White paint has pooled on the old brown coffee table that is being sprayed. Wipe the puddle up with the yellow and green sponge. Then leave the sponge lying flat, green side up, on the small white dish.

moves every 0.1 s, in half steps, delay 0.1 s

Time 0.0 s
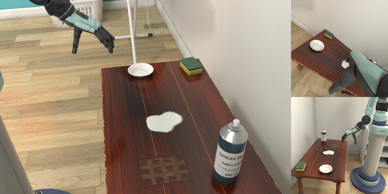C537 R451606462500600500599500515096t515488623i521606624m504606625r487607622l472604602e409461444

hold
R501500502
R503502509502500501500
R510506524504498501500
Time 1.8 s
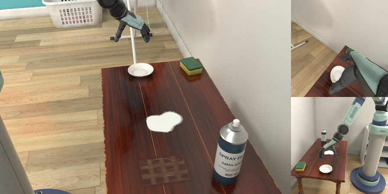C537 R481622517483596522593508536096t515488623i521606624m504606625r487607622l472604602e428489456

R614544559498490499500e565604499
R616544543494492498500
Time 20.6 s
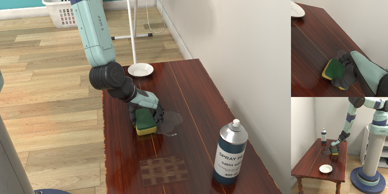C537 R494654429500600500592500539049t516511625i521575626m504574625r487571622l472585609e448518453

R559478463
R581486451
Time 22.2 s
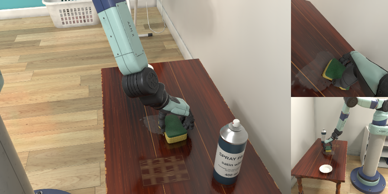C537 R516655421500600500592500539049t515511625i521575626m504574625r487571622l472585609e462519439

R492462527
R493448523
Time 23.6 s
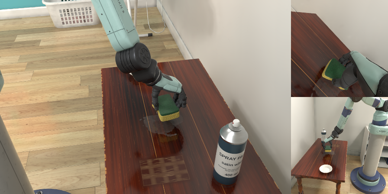C537 R511645438500600500592500539049t515511625i521575626m504574625r487571622l472585609e453509447

R455490641
R455490641
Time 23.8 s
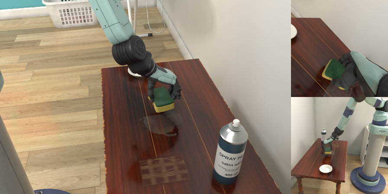C537 R508644449500600500592500539049t515511625i521575626m504574625r487571622l472585609e446508452

R454490641
R455490641
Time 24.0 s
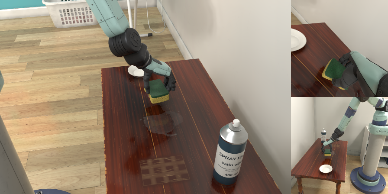C537 R504643460500600500592500539049t515511625i521575626m504574625r487571622l472585609e440507457

R455490641
R455490641
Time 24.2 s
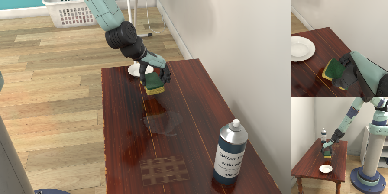C537 R500643472500600500592500539049t515511625i521575626m504574625r487571622l472585609e433507461

R455490641
R456492639
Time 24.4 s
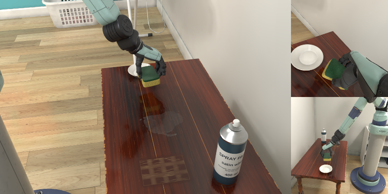C537 R497642483500600500592500539049t515511625i521575626m504574625r487571622l472585609e427508464

R459496630
R464500612
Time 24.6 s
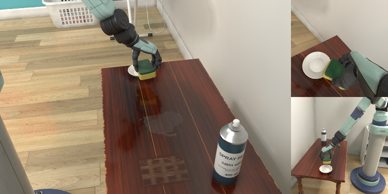C537 R493641494500600500592500539049t515511625i521575626m504574625r487571622l472585609e420509467

R472504586
R480508559
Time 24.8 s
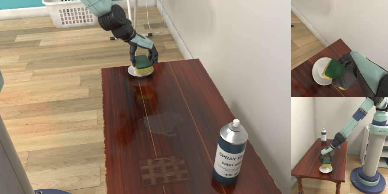C537 R491641503500600500592500539049t515511625i521575626m504574625r487571622l472585609e415511469

R488512534
R495510517
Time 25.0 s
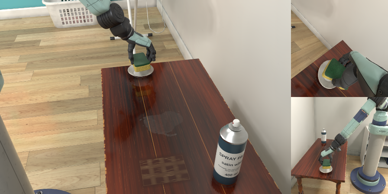C537 R489642508500600500592500539049t515511625i521575626m504574625r487571622l472585609e412514470

R498508506
R501504502
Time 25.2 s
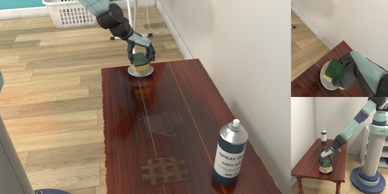C537 R488643509500600500592500539049t515511625i521575626m504574625r487571622l472585609e411515471

hold
hold
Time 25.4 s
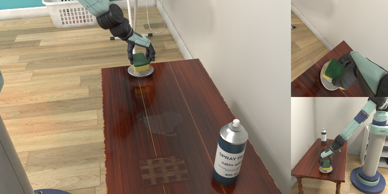C537 R488643509500600500592500539049t515511625i521575626m504574625r487571622l472585609e411516471

hold
R500512500
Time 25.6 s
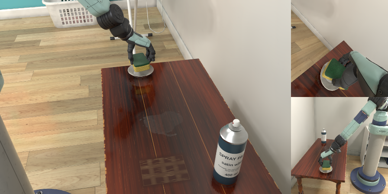C537 R488643509500600500592500539049t515511625i521575626m504574625r487571622l472585609e411516471

R500524500
R500534500
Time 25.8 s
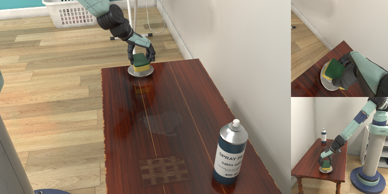C537 R489644509500600500592500539049t515511625i521575626m504574625r487571622l472585609e411516471

R500532500
R500522500
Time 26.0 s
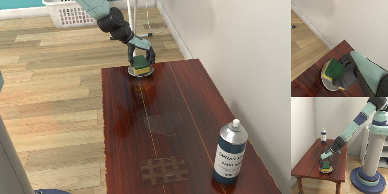C537 R488647509500600500592500539049t515511625i521575626m504574625r487571622l472585609e411519471

R500512500
hold
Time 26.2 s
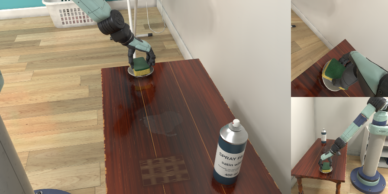C537 R489649509500600500592500539049t515511625i521575626m504574625r487571622l472585609e412521472

hold
hold
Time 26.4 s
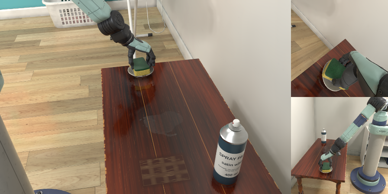C537 R489649509500600500592500539049t515511625i521575626m504574625r487571622l472585609e412521472

Rm500499500
Rt500501500i500503500m500505500r500504501l500503500
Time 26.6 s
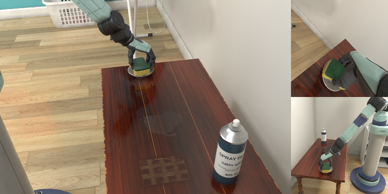C537 R489649509500600500592500539049t515511625i521575626m504574625r487571622l472585609e412521472

Rt500493500i500513500m500515500r500515501l501505499
Rt500487499i500519499m500518500r501522500l500511497
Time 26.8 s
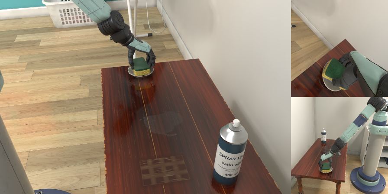C537 R489649509500600500592500539053t516510625i521578626m504577626r487574622l472587609e412521472

Rt499488500i500517499m500517500r501518499
Ri500510499r500514498
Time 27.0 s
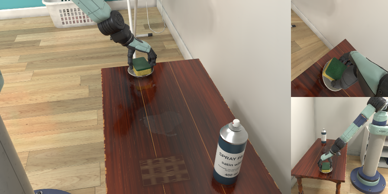C537 R489649509500600500592500539073t515502625i521590626m504590626r487588623l472594607e412521472

Rt500497500i500503500r500506499
hold
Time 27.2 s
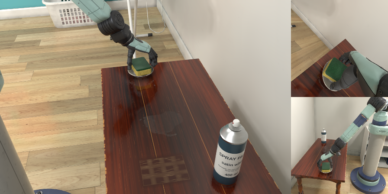C537 R489649509500600500592500539085t515497625i521597625m504596626r488596622l472597606e412521472

R500498500
R500482500
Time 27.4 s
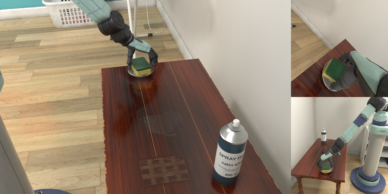C537 R489649509500600500592500539085t515497625i521596626m504596626r488597621l472597606e412521472

R500462500
R500430500
